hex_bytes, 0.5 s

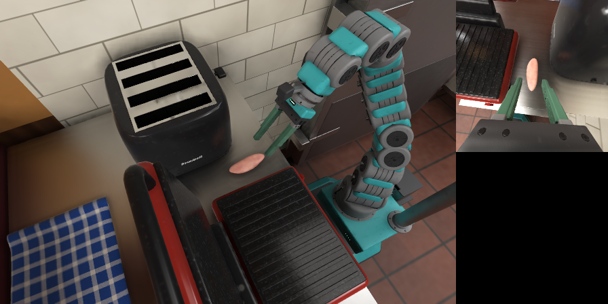R 75 546 344, -52 80 -30, -47 3 88, 42. Camera 1528, -2 86 51, 100 3 0

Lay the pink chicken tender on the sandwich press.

7E98048297D07F07C179B
